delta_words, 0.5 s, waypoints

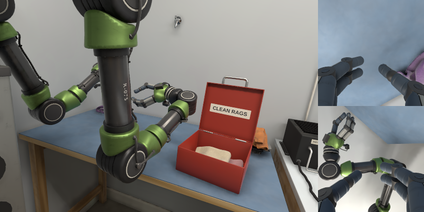R -86 176 827, -93 24 26, -4 65 -76, 32, tips 0 -25 145, 12 24 147, -12 24 146. L -253 280 1045, 7 99 8, -36 -5 93, 26, tips 0 22 145, 12 -21 147, -12 -21 147. Base. Camera 397, 2 25 97, 100 -7 0

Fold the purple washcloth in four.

R down 1 open 1t500500500i500500500m500500500 L right 56 down 45 away 145 tipnear 5 ccw 9 tipleft 3 open 1t500500500i500500500m500500500 B500500500
